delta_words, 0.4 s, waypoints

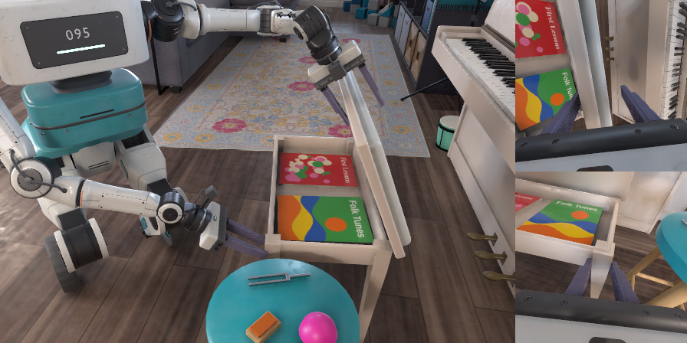R 11 718 714, 85 53 3, 3 0 -100, 40. L 270 409 891, 59 81 -3, 81 -59 -6, 84. Camera 1106, 0 56 83, 100 0 0

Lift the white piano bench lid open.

R right 2 up 2 near 2 tipaway 0 close 10 L right 87 up 6 near 6 tipleft 8 close 1
